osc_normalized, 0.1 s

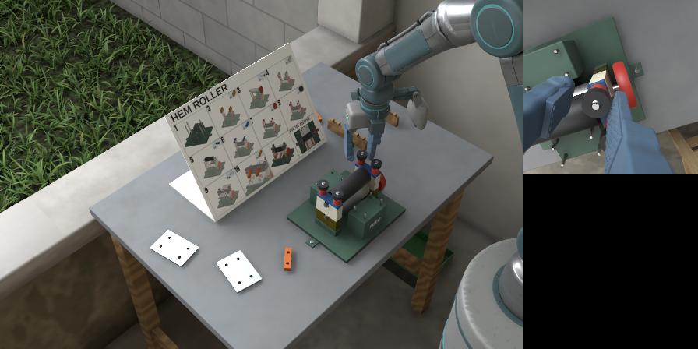R 527 -26 155, 0 0 -100, -51 -86 0, 35. Base. Camera -177 817 1189, 56 -42 -72, -62 -78 -3

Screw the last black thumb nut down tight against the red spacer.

[0.006, 0.012, -0.003, -0.002, -0.002, 0.011, 1.00, 0.000, 0.000, 0.000]
